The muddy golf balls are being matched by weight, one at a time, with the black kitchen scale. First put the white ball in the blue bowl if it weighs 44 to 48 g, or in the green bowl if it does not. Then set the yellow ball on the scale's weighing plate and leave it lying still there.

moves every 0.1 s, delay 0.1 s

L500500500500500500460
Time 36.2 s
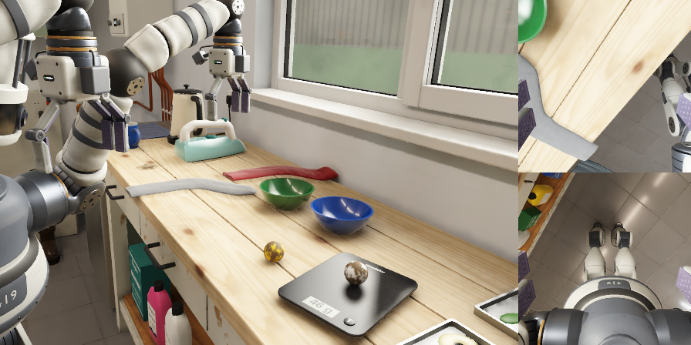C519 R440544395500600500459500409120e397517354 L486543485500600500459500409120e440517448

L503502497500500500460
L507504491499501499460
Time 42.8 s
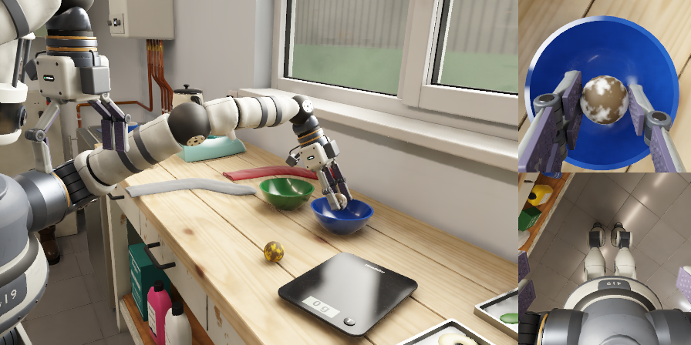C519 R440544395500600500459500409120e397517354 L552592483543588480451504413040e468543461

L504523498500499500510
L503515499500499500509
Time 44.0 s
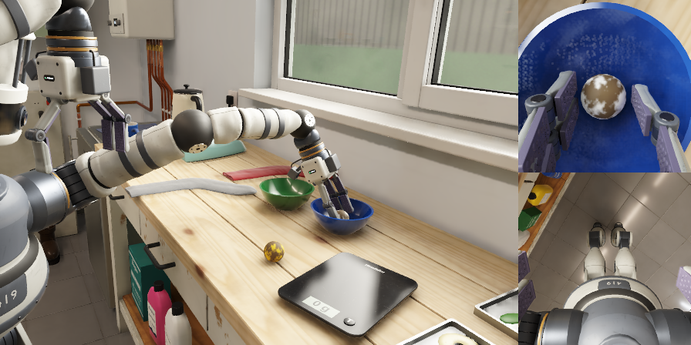C519 R440544395500600500459500409120e397517354 L553597483543588481451505413049e470546460

L481461493500513500500
L473467484500517500500e485477492
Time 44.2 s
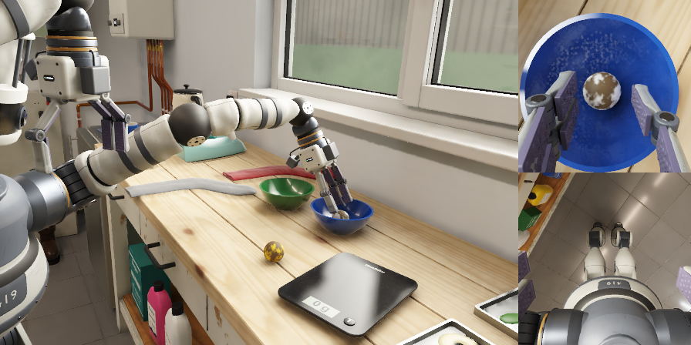C519 R440544395500600500459500409120e397517354 L551590483542588478446505416049e469544462

L467480475500520500500e483478482
L465493471500520501500
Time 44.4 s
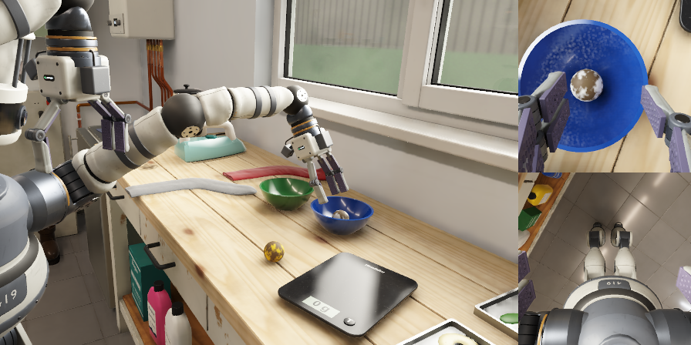C519 R440544395500600500459500409120e397517354 L545583479539588473436505423072e465539461

L465502469500520501500
L466502470500520501500
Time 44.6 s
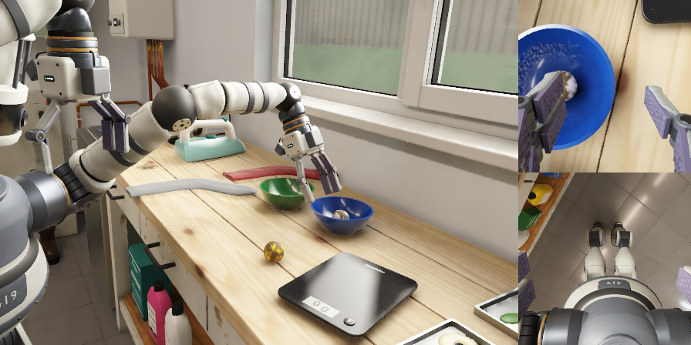C519 R441544395500600500459500409120e397518354 L538583473535588468426505432072e462535456

L465503471500520501500
L465503470500520501500e484489481
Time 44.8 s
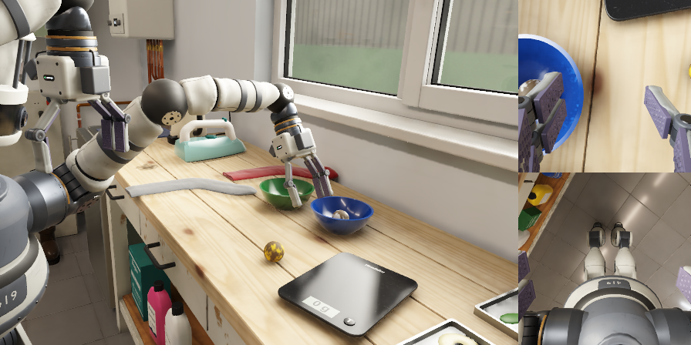C519 R440544395500600500459500409120e397517354 L532583468531588464418506443072e458531452

L463505469500520501500e483490478
L464508468500519501500
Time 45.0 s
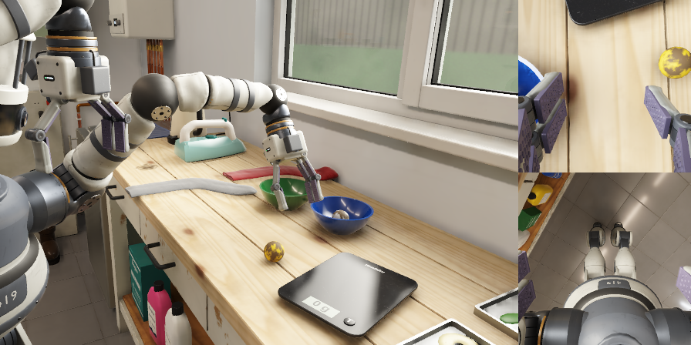C519 R440544395500600500459500409120e397517354 L525584462526588460411506454072e454528449

L466510471500517502500
L472512476500513502500
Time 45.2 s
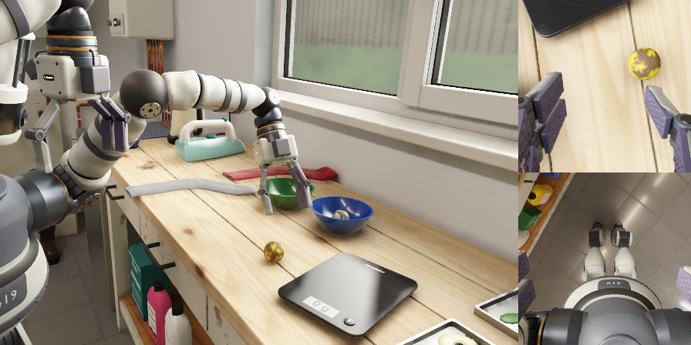C519 R440544395500600500459500409120e397517354 L518585456521588457406506465072e451526444

L480510483500509501500
L487508488500505501500
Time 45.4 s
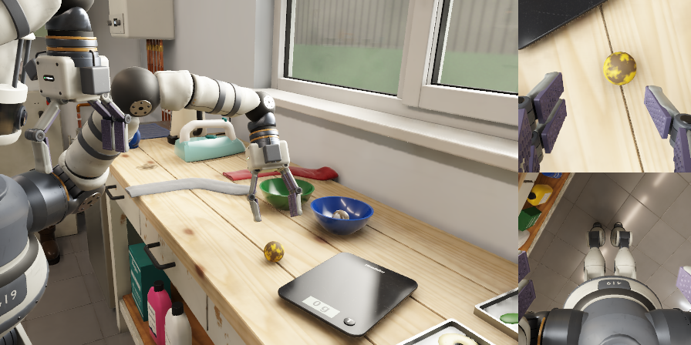C519 R440544395500600500459500409120e397517354 L513587451517588456404505473072e448525441

L493504495500503501500
hold
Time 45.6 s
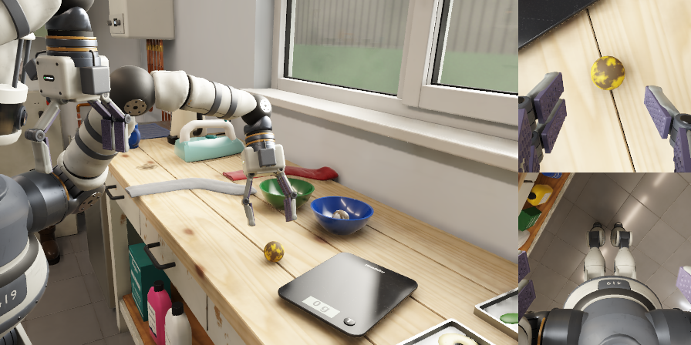C519 R440544395500600500459500409120e397517354 L511588449516588456403505475072e446524439

hold
hold
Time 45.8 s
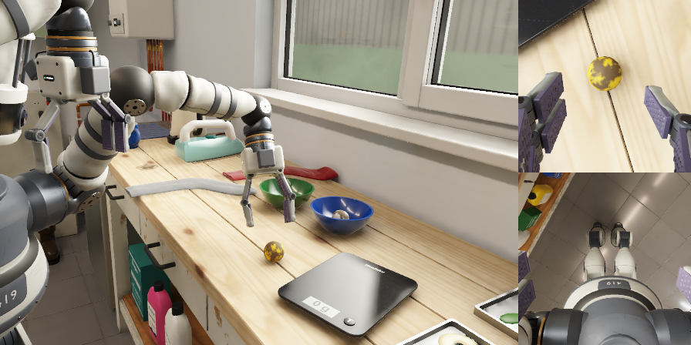C519 R440544395500600500459500409120e397517354 L511589449515588455403505476072e446524439

L501506496
L502512493e503506493
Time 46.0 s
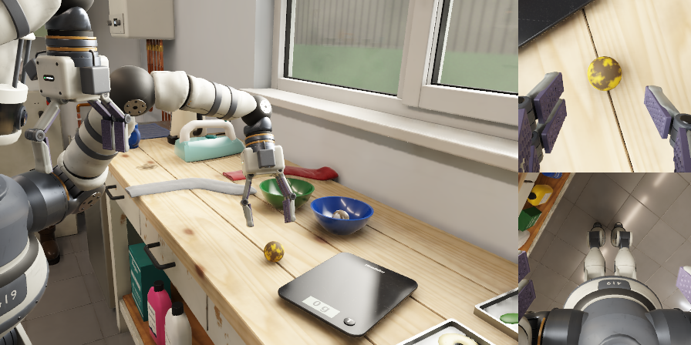C519 R440544395500600500459500409120e397517354 L511589449515588455403504476072e446524439

L503520489e505509490
L504524488e506510490
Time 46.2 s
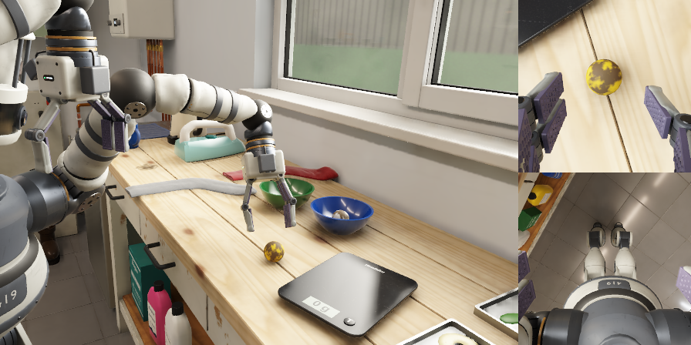C519 R440544395500600500459500409120e397517354 L511592447515588455403504476072e447525438

L504524488
L503521490500500500462
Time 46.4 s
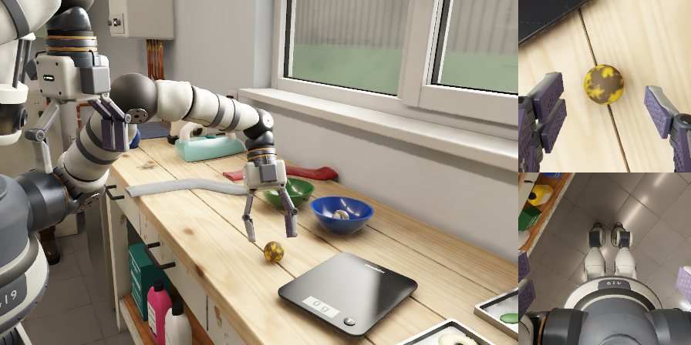C519 R440544395500600500459500409120e397517354 L512597445515588455403504476072e448527436

L502515493
L501509495
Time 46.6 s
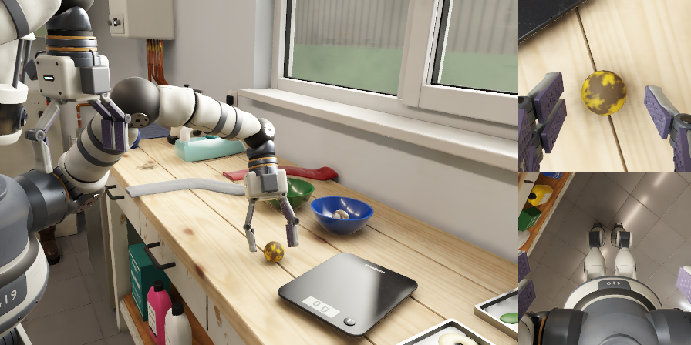C519 R440544395500600500459500409120e397517354 L513601443515588455403504476072e449529435

L501504497
hold
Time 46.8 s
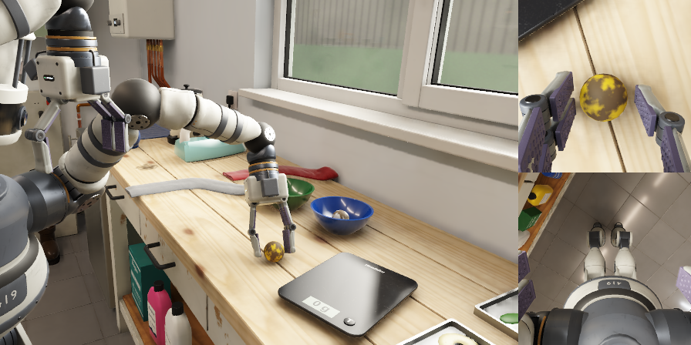C519 R440544395500600500459500409120e397517354 L513602442515588455403504476043e450529435

hold
hold
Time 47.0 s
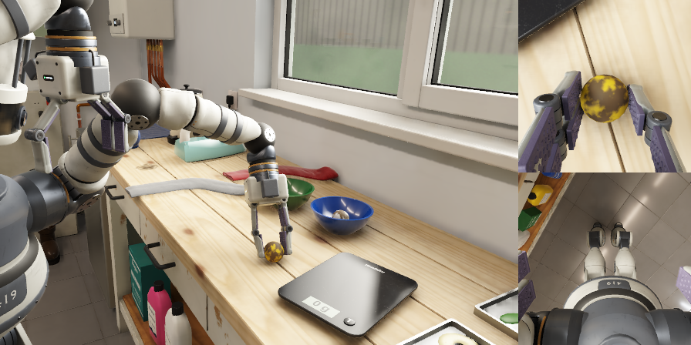C519 R440544395500600500459500409120e397517354 L513602442515588455403504476040e450530435

hold
L500501501500500500490
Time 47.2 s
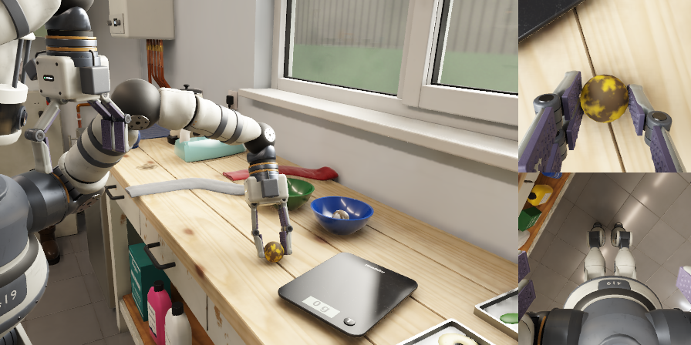C519 R440544395500600500459500409120e397517354 L513602442515588455403504476040e450530435

hold
hold
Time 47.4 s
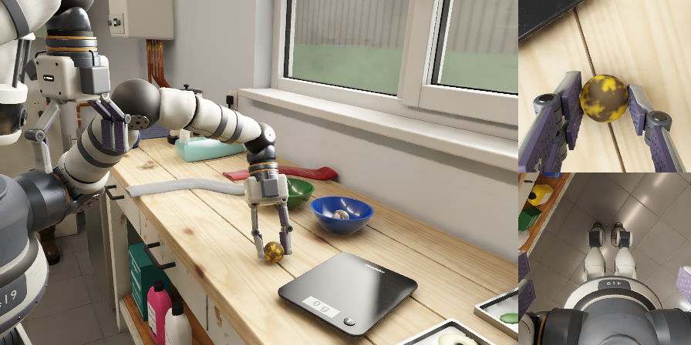C519 R440544395500600500459500409120e397517354 L513602442515588455403504476040e450530435

L501494499500499500500
L504487498
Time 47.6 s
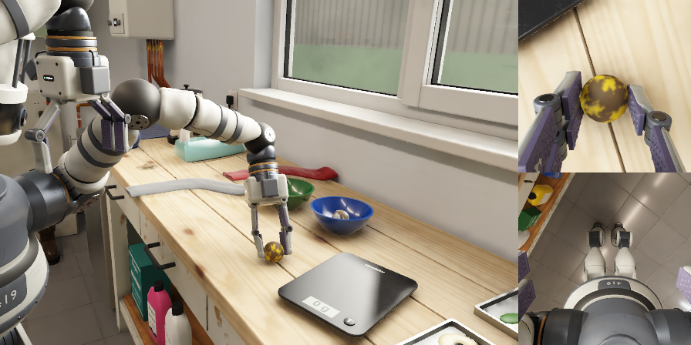C519 R440544395500600500459500409120e397517354 L513602442515588455403504476040e450530435

L510474493500497500500
L516467488500494500500e496499496
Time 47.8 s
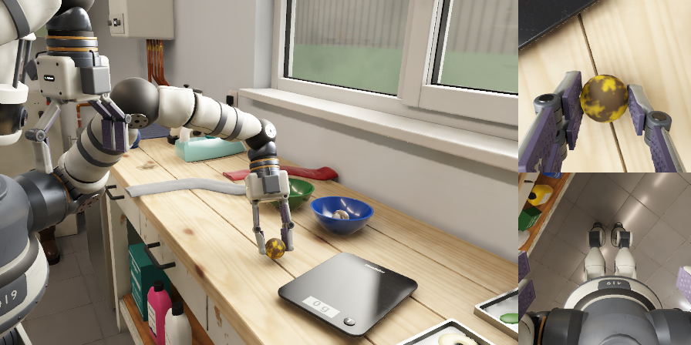C519 R440544395500600500459500409120e397517354 L514599442515588455403504475040e449529435

L527469480500491499500e501505494
L536477473500489499500e510512494
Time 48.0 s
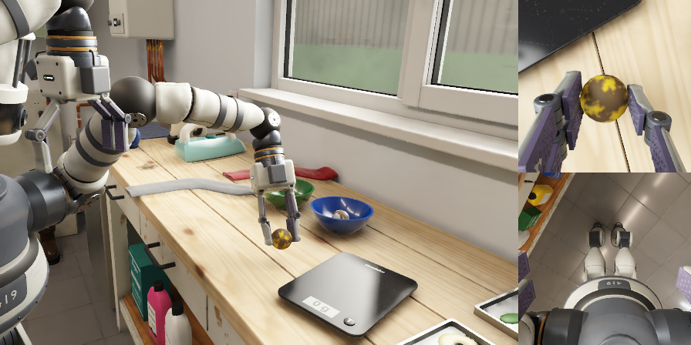C519 R440544395500600500459500409120e397517354 L517592439517588457404504471040e448529434

L543487468499488500500
L546494466499488499500
